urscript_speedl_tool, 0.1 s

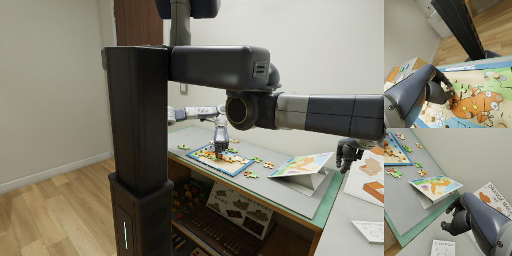R 518 329 612, 1 100 3, 30 -4 95, 12, tips 15 28 125, 15 66 126, 6 44 74, -10 40 66, -21 39 60. L 151 471 967, 4 100 -5, 12 5 99, 0, tips 18 -35 125, 19 -56 126, 7 -45 63, -10 -43 56, -22 -42 51. Base. Camera 518, 1 32 95, 100 -4 0

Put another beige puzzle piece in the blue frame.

speedl(in_tool([0.000, 0.000, 0.000, 0.00, 0.00, 0.00]), a=5) # right
rq_move(224) # right
set_thumb([0.000, 0.000, 0.000]) # right
set_index([0.000, 0.000, 0.000]) # right
set_middle([0.000, 0.000, 0.000]) # right
set_ring([0.000, 0.000, 0.000]) # right
set_little([0.000, 0.000, 0.000]) # right
speedl(in_tool([-0.001, 0.002, 0.020, 0.00, 0.00, 0.00]), a=5) # left
rq_move(254) # left
set_thumb([0.000, 0.000, 0.000]) # left
set_index([0.000, 0.000, 0.000]) # left
set_middle([0.000, 0.000, 0.000]) # left
set_ring([0.000, 0.000, 0.000]) # left
set_little([0.000, 0.000, 0.000]) # left
set_base([0.000, 0.000, 0.00])
